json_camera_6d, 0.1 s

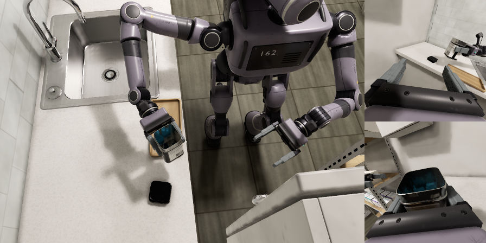R -38 78 942, 54 79 -29, -84 49 -22, 78. L 277 94 942, -85 51 -10, -51 -79 32, 94. Camera 1063, -2 -43 -90
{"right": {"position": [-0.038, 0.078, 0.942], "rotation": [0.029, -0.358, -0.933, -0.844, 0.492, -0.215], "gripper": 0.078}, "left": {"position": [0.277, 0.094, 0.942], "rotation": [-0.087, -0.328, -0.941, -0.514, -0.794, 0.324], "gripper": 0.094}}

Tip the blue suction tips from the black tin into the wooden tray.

{"right": {"position": [-0.057, 0.077, 0.934], "rotation": [0.046, -0.430, -0.901, -0.721, 0.610, -0.328], "gripper": 0.067}, "left": {"position": [0.277, 0.095, 0.942], "rotation": [-0.088, -0.327, -0.941, -0.514, -0.794, 0.324], "gripper": 0.094}}
